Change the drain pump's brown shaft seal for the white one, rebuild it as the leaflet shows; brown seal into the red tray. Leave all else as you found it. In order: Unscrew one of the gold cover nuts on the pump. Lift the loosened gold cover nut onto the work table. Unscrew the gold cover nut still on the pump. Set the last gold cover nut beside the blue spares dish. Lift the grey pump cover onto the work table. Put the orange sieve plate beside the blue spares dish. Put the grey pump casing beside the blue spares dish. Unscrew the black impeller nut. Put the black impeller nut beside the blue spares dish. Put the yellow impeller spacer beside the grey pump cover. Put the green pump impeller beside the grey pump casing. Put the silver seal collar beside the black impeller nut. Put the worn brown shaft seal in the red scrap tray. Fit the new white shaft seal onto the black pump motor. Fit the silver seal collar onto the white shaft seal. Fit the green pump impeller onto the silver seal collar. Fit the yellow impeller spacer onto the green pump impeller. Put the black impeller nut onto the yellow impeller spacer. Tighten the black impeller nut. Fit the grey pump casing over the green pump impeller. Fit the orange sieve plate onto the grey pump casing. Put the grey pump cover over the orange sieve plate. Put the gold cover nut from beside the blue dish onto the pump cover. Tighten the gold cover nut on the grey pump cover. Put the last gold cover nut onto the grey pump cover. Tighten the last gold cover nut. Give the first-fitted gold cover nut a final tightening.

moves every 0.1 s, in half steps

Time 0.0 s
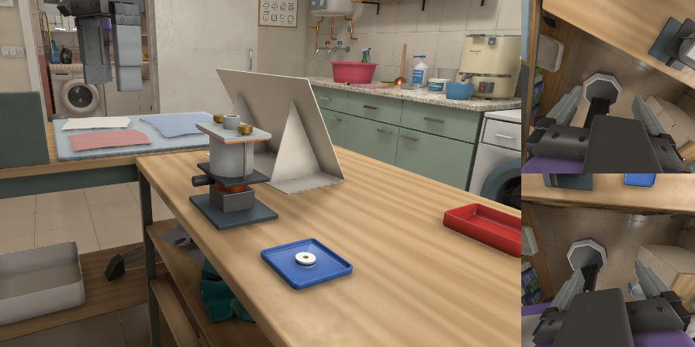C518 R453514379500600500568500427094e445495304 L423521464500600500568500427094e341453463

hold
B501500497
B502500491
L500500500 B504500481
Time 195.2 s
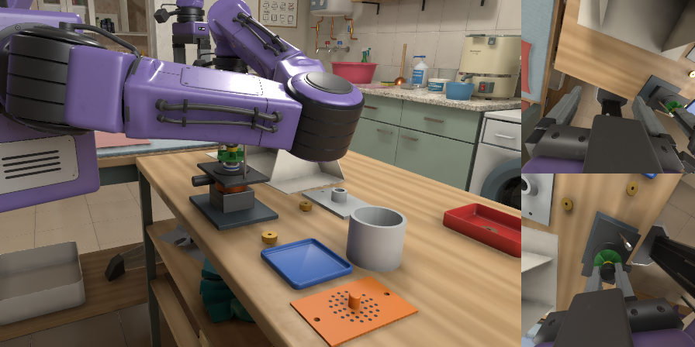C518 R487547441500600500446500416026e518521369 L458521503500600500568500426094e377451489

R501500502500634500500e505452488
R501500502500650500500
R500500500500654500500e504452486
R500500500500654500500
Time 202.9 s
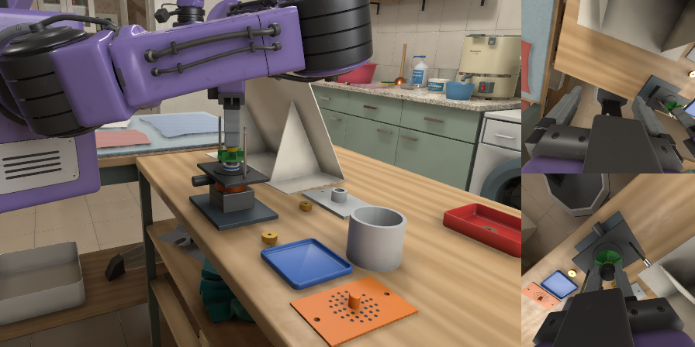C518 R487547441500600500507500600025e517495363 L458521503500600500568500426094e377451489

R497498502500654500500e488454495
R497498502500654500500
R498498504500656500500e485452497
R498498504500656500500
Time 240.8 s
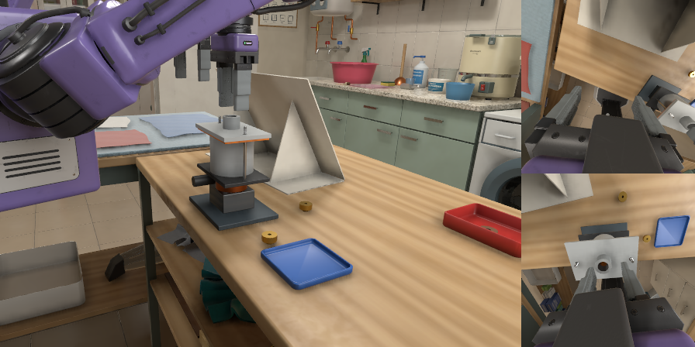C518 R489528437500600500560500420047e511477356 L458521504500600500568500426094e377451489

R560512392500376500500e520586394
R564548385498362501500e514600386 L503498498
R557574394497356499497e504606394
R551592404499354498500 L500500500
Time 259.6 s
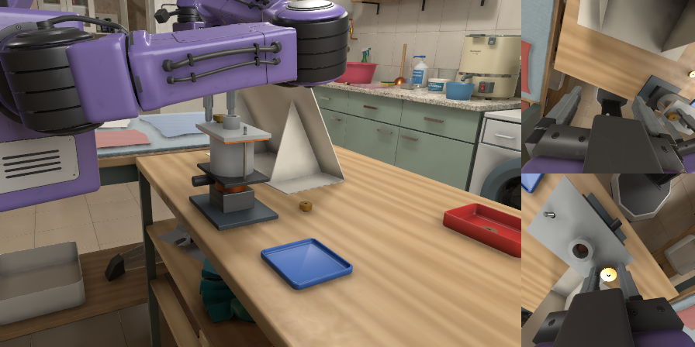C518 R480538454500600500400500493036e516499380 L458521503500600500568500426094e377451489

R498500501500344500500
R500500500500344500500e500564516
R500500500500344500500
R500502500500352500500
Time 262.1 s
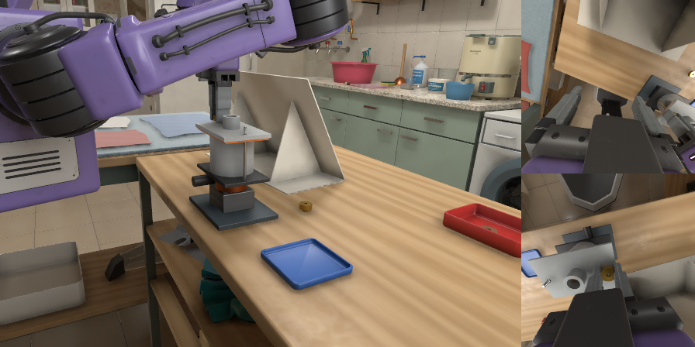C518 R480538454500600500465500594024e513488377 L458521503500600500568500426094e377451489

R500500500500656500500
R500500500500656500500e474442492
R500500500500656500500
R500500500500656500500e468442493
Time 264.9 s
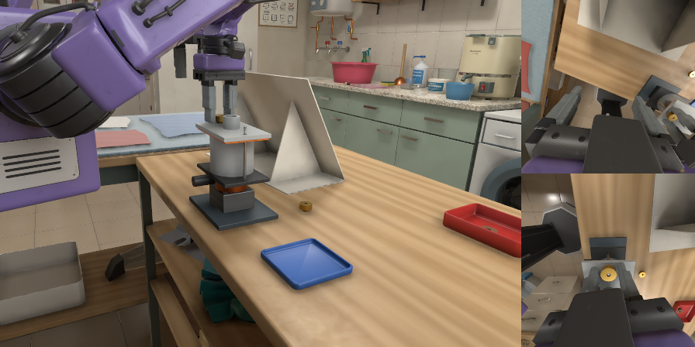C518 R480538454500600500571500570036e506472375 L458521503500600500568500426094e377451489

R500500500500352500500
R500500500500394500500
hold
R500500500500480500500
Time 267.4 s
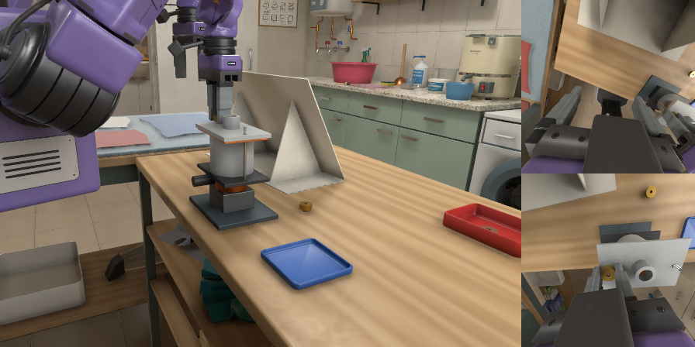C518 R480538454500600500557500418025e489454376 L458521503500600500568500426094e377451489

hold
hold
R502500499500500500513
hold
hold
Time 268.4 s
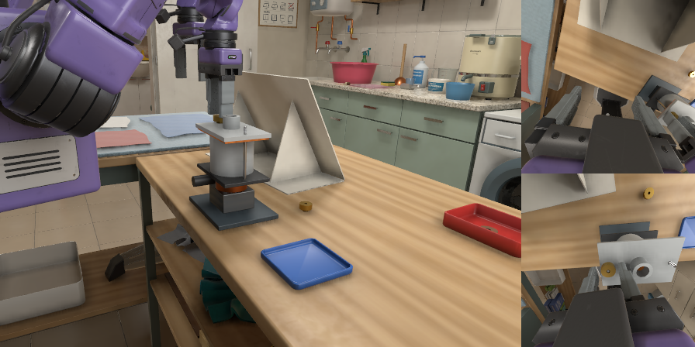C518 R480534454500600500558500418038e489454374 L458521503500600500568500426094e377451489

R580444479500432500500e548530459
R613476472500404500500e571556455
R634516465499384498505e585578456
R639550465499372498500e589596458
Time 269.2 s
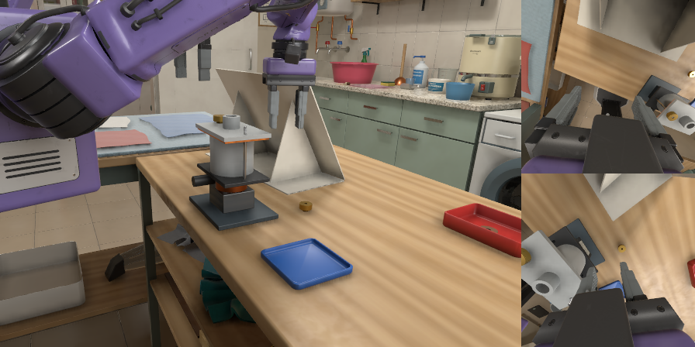C518 R516542445499600500596501527043e511478362 L458521503500600500568500426094e377451489

R568636482500380500500
R548634487502398499500 L500500500
R527618491502426499500
R511590496
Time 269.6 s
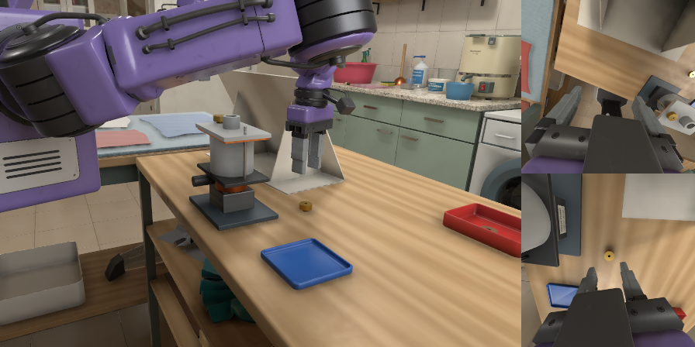C518 R526563442499600500564501577043e517493360 L458521503500600500568500426094e377451489

R503558501501482497500 L498500501
R499530503
hold
R498504501
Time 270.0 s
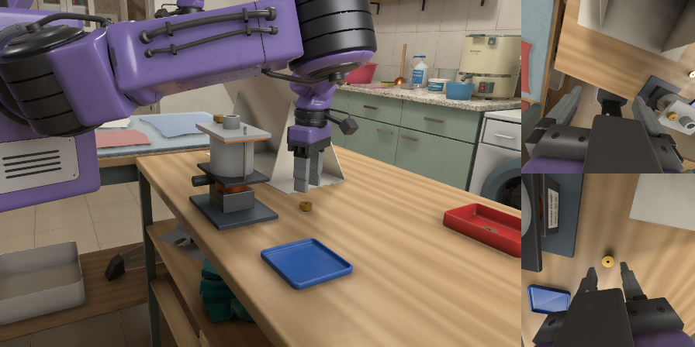C518 R527570442500600500557500582043e518496361 L458521503500600500568500426094e377451489

hold
hold
R500520500e504518502
R498538501e504520502
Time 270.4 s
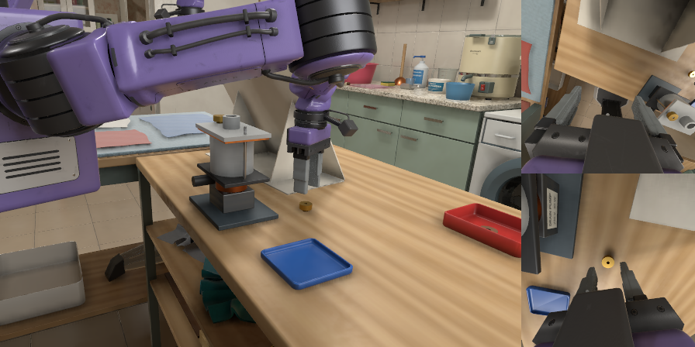C518 R526572442500600500557500582043e518496361 L458521503500600500568500426094e377451489

R500554500e505526504
R500554500e504524507
R500546500
R499534498 L499500498
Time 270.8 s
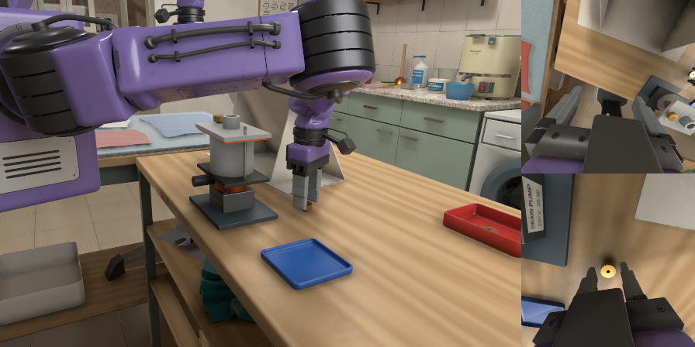C518 R526580442500600500557500582043e519501362 L458521503500600500568500426094e377451489

hold
R500508500
hold
hold
hold
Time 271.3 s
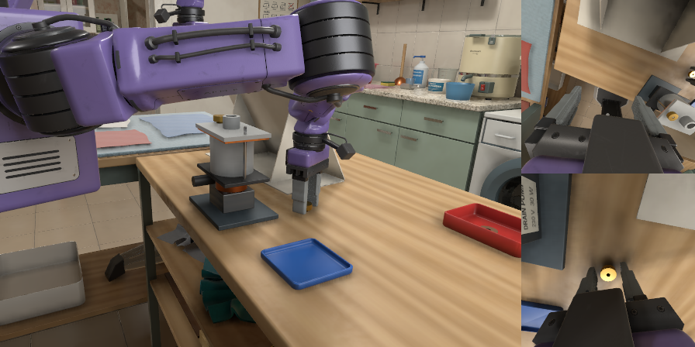C518 R526582442500600500557500582043e519502363 L458521503500600500568500426094e377451489

R500500500500500500460
R500500500500500500460
R500500500500500500469
hold
R498484501500498500500
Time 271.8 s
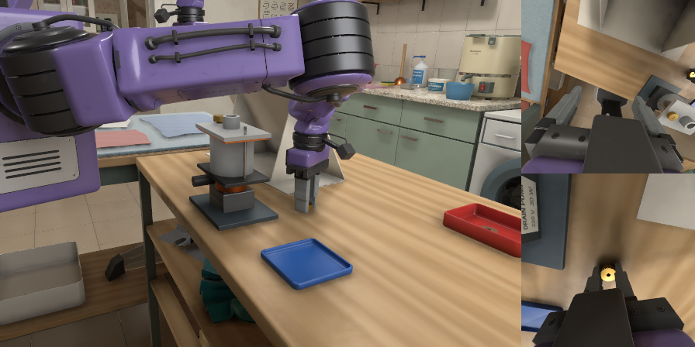C518 R526582442500600500557500582026e519502363 L458521503500600500568500426094e377451489

R497458499500494500500
R494420497500470500500
R487384494500428500500e494468473
R475362489500390500500e494468469
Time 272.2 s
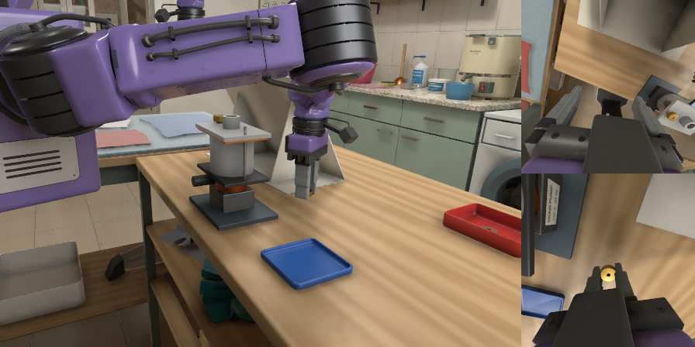C518 R526572442500600500545500589026e518498360 L458521503500600500568500426094e377451489

R466356485498364501500e493472467
R456362479498356501500e492472470
R449370476498352501500e492476474
R442376471498352501500e492478474
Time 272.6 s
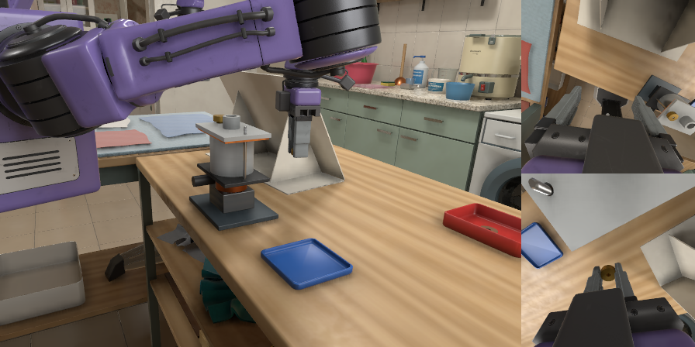C518 R519549439500600500470500595026e517493355 L458521503500600500568500426094e377451489

R434382469498350501500e493480479
R424386463498352501500e492480482
R413390460498352501500 L500500500
R409404457498368501500
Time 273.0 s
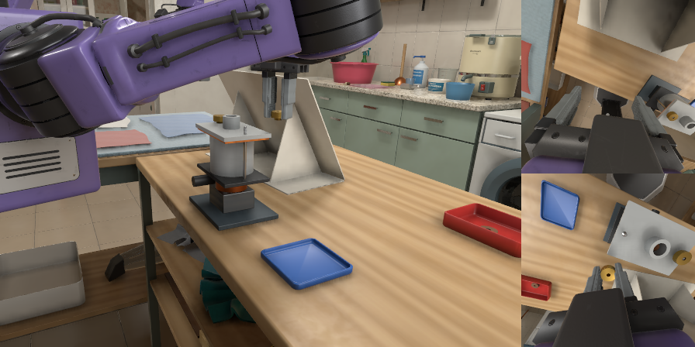C518 R508530434500600500409500541026e516490351 L458521503500600500568500426094e377451489

R412428458498392501500
R428462467498426501500
R453496478
R476516491498482501500
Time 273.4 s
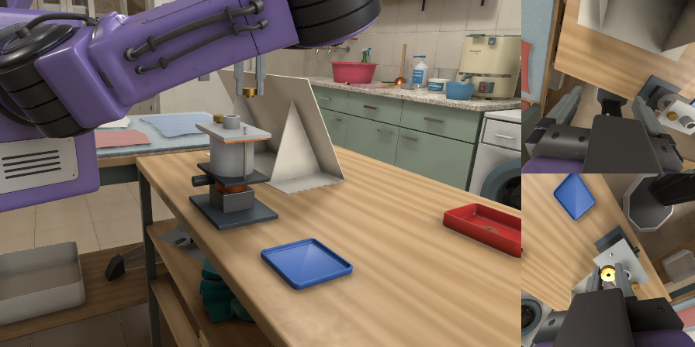C518 R495522428501600500400501493026e514487349 L458521503500600500568500426094e377451489

hold
hold
hold
hold
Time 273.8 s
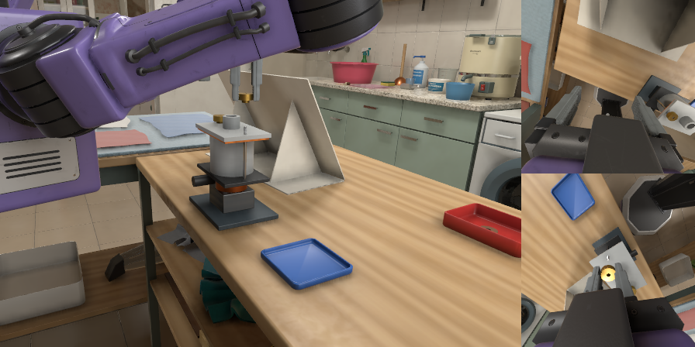C518 R494524428500600500401500490026e515488349 L458521503500600500568500426094e377451489

R500520500
R500542500
R500556500
R500554500
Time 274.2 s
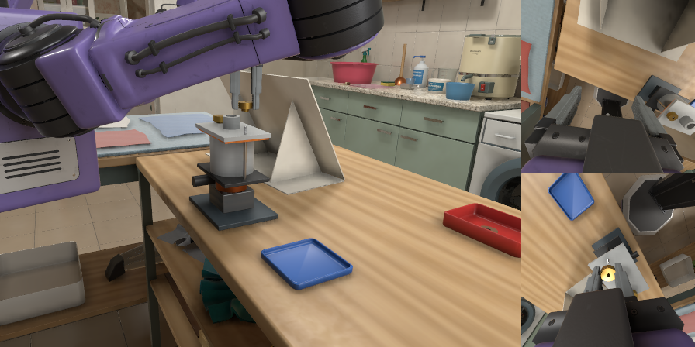C518 R494529428500600499401500490026e515491349 L458521503500600500568500426094e377451489

R500544500
R499536498e507526496
R499530498
R500526500
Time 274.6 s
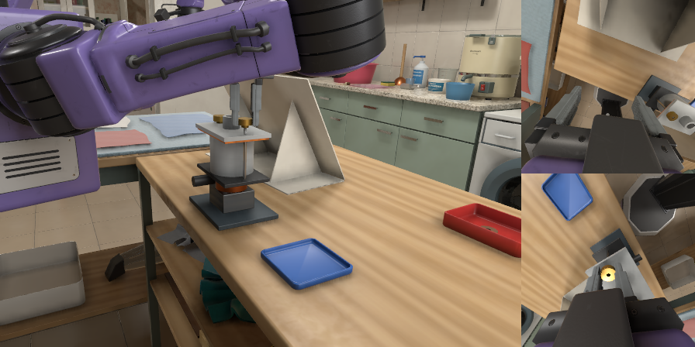C518 R494536428500600500401500490026e516495348 L458521503500600500568500426094e377451489

R500518500
hold
hold
hold
R500502500501502502500
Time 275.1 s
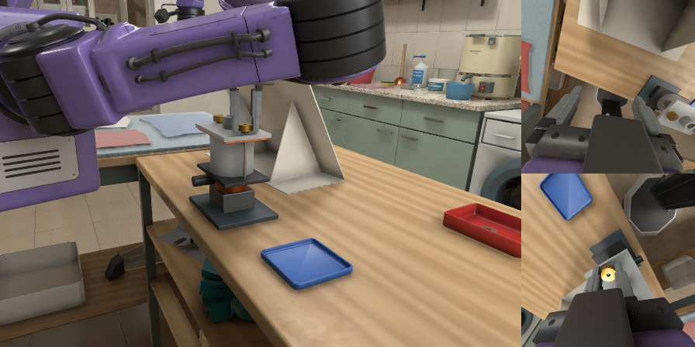C518 R494538427500600500401500490025e517496348 L458521503500600500568500426094e377451489

R500502500500512500500
R500502500500550500500
R500502500500594500500
R500502500500628500500e492472493
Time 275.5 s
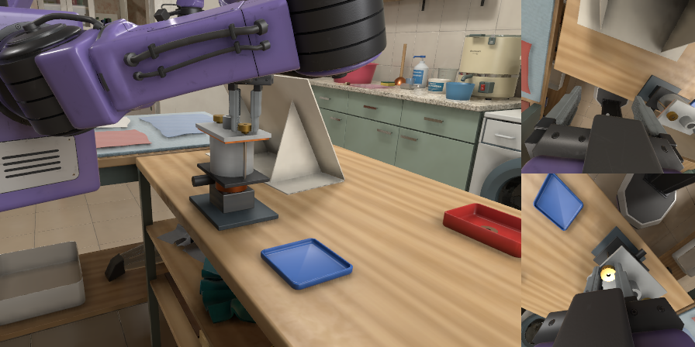C518 R494538427500600500402500521026e516494347 L458521503500600500568500426094e377451489

R500502500500644500500
R500502500500648500500
R500502500500648500500e488468495
R500502500500648500500
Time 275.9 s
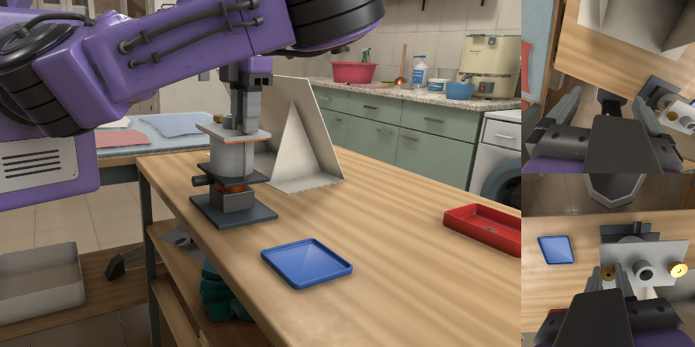C518 R494538428500600500450500586026e514489346 L458521503500600500568500426094e377451489

R500502500500648500500
R500502500500648500500e485464495
R500502500500648500500
R500502500500648500500
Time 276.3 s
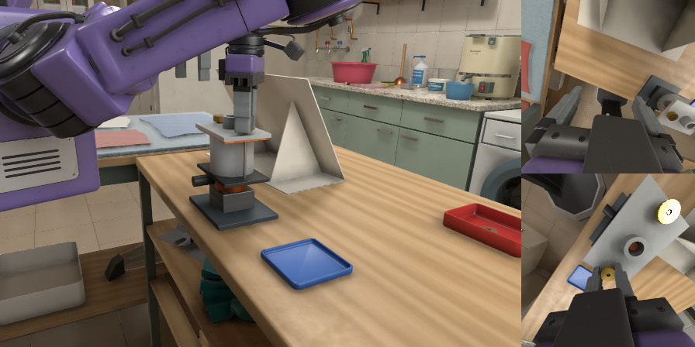C518 R494538428500600500531500595026e512483345 L458521503500600500568500426094e377451489

R500502500500648500500e480462498
R499502498500648500500
R499502498500648500500e478462498
R500502500500648500500
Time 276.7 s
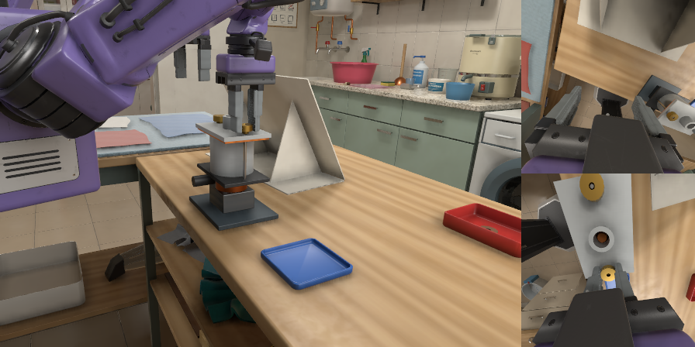C518 R494538428500600500591500541025e508476345 L458521503500600500568500426094e377451489

R499502498500648500500e473456501
R499502498498648501500
R499500498498648501500e465452504
R499500498498648501500
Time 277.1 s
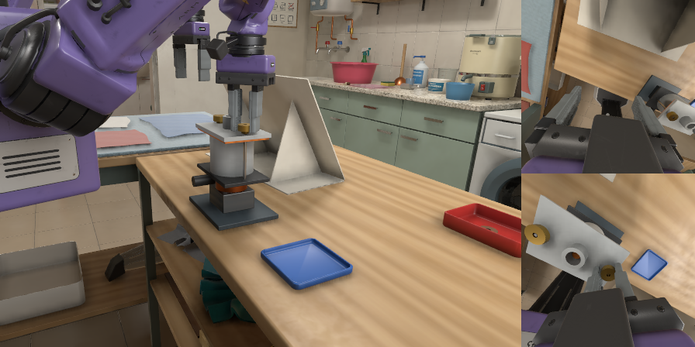C518 R494538428500600500591500459025e504468345 L458521503500600500568500426094e377451489

R499500498500648500500e457448509
R499500498500648500500
R499500498500648500500e462460510
R499500498500648500500e478476506
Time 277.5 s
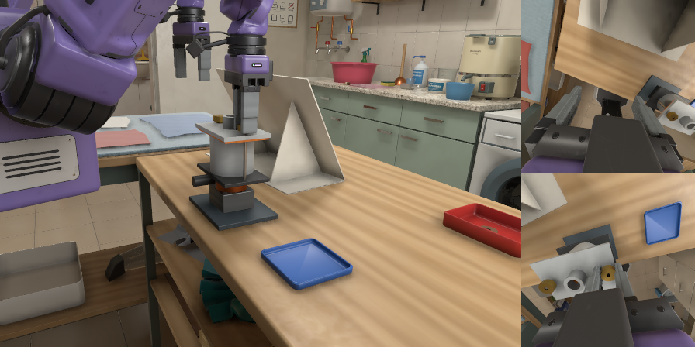C518 R494538428500600500530500405025e496460347 L458521503500600500568500426094e377451489

R499500498500640500500e497496502
R499500498500600500500
R499500498500556500510e504504500
R499500498500518500500
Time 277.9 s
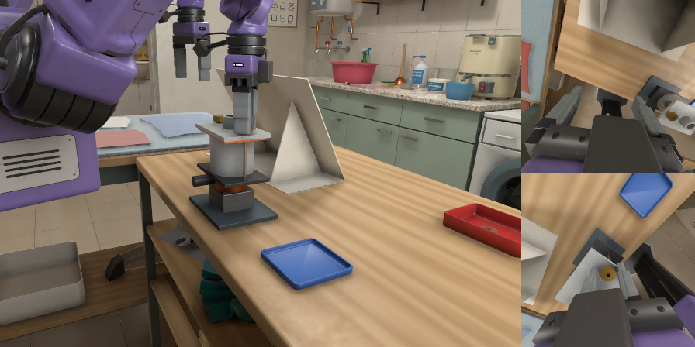C518 R494538427500600500476500403035e495459347 L458521503500600500568500426094e377451489

R500500500500494500500
R501500502500446500500
R499500503500400500500e535540494
R498500501500364500500
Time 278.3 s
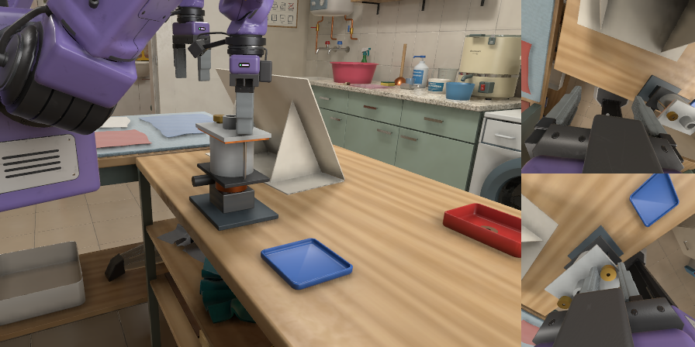C518 R494538428500600500509500400035e498462346 L458521503500600500568500426094e377451489

R500500500500348500500e548560491
R502500499500344500500
R500500500500344500500e540558498
R500500500500344500500
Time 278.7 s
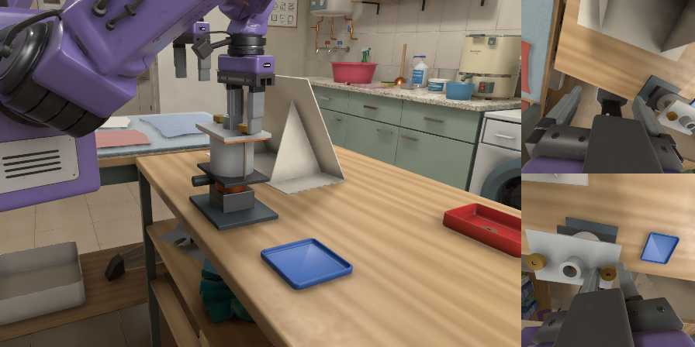C518 R494538428500600500582500443035e505471345 L458521503500600500568500426094e377451489

R500500500500344500500
R500500500500344500500e527546503
R500500500500344500500
R500500500500344500500e524546505
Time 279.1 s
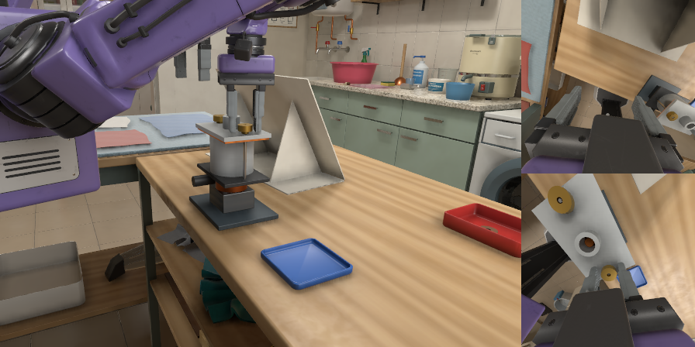C518 R494538428500600500596500528035e510479345 L458521503500600500568500426094e377451489

R500500500500344500500
R500500500500344500500
R500500500500344500500e517540506
R500500500500344500500
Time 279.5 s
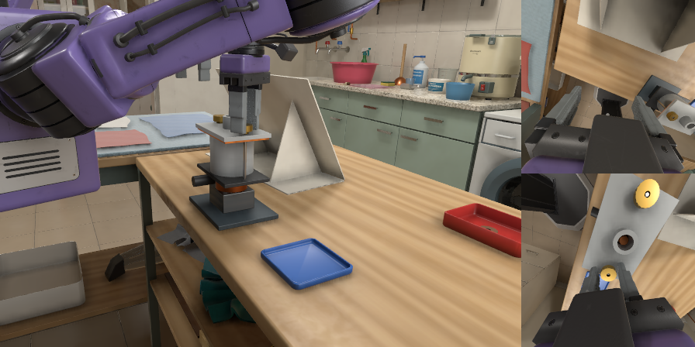C518 R494538428499600500539500592035e513485346 L458521503500600500568500426094e377451489

R500502500500344500500
R500502500502344499500e513540506
R500500500502344499500
R500500500502344499500
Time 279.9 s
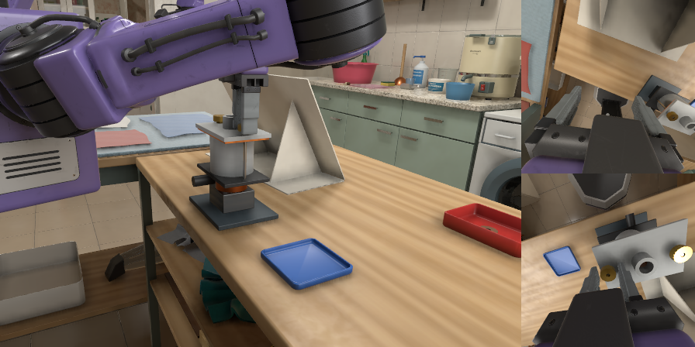C518 R494538428500600500453500588035e515492347 L458521503500600500568500426094e377451489

R500500500500344500500e511538507
R500500500500344500500
R500500500500344500500
R500500500500344500500e509538511
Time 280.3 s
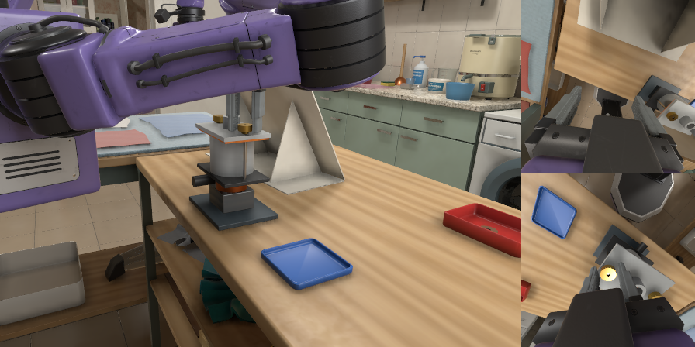C518 R494538428500600500402500519035e517497348 L458521503500600500568500426094e377451489

R499500498500344500500
R499500498500342500500e507544517
R500500500500352500500
R500500500500392500500
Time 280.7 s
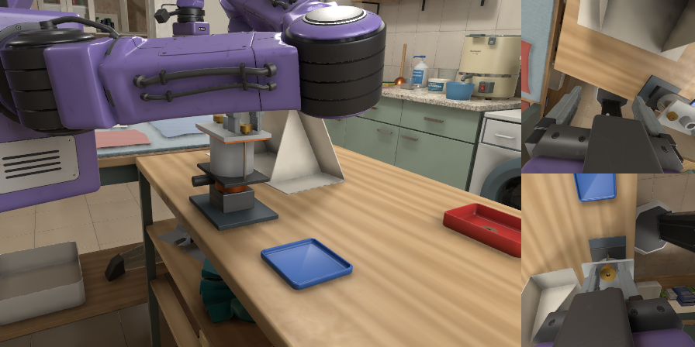C518 R494538427500600500422500438035e518504350 L458521503500600500568500426094e377451489

hold
R500500500500478500500
hold
hold
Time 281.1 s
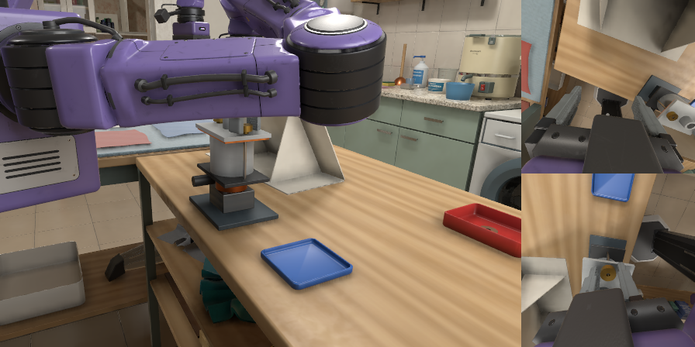C518 R494538427500600500434500425035e519506351 L458521503500600500568500426094e377451489

hold
R500500500500504500464
R500500500500512500500
R500500500500552500500
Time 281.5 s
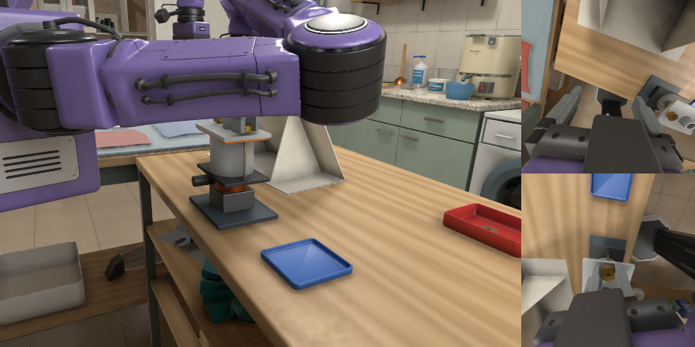C518 R494538428500600500431500428025e519506351 L458521503500600500568500426094e377451489

R500500500500596500500
R500500500500632500500e494468494
R500500500500648500500
R500500500500652500500
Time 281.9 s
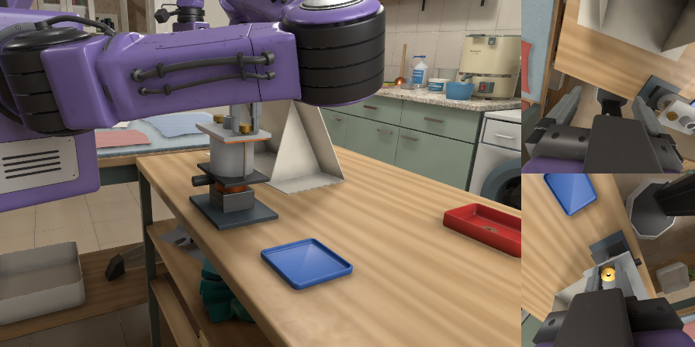C518 R494538428500600500400500491025e518501349 L458521503500600500568500426094e377451489

R500500500500652500500
R500500500500652500500e492466493
R500500500500652500500
R500500500500652500500
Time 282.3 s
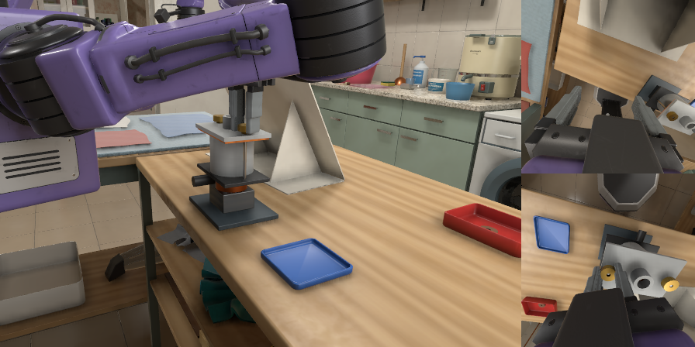C518 R494538428500600500428500570025e516495347 L458521503500600500568500426094e377451489

R500500500500652500500e490466494
R500500500500652500500
R500502500500652500500
R500502500500652500500e487466494
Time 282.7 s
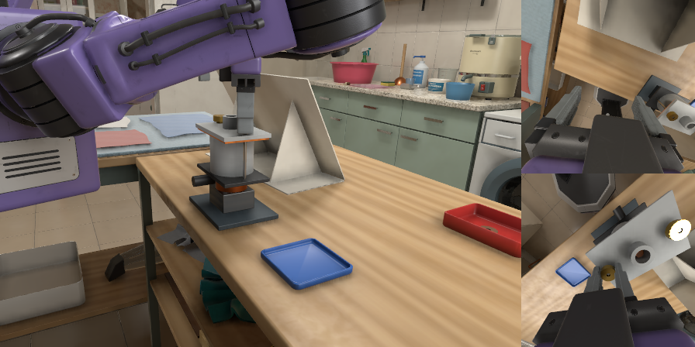C518 R494538428500600500506500600025e515489346 L458521503500600500568500426094e377451489

R499502498500652500500
R499502498500652500500
R499502498500652500500e484464496
R499502498500652500500
